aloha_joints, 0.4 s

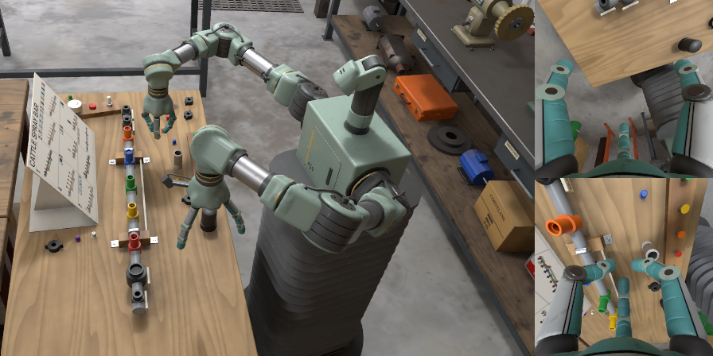R joints 105 70 -101 103 -121 111 48, 446 -428 1026, 1 0 -100, -62 79 0, 26, tips 0 -22 147, 18 10 147, -18 11 147. L joints 127 27 -105 91 -95 114 -67, 479 126 1214, 0 0 -100, 0 -100 0, 142, tips 0 82 147, 71 -41 147, -71 -41 147. Torso joints 398. Base. Camera 768 855 2154, -36 -61 -70, -91 39 13
[2.218, 0.469, -1.830, 1.582, -1.656, 1.984, -1.171, 1.00, 0.000, 0.082, 0.147, 0.071, -0.041, 0.147, -0.071, -0.041, 0.147, 1.826, 1.222, -1.768, 1.796, -2.109, 1.929, 0.844, 0.19, 0.000, -0.022, 0.147, 0.018, 0.010, 0.147, -0.018, 0.011, 0.147, 0.398, 0.000, 0.000, 0.000]

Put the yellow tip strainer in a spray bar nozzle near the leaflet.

[2.217, 0.468, -1.832, 1.579, -1.657, 1.983, -1.173, 1.00, 0.000, 0.082, 0.147, 0.071, -0.041, 0.147, -0.071, -0.041, 0.147, 1.797, 1.525, -1.757, 2.127, -2.181, 1.950, 1.057, 0.18, 0.000, -0.022, 0.147, 0.018, 0.010, 0.147, -0.018, 0.011, 0.147, 0.398, 0.000, 0.000, 0.000]
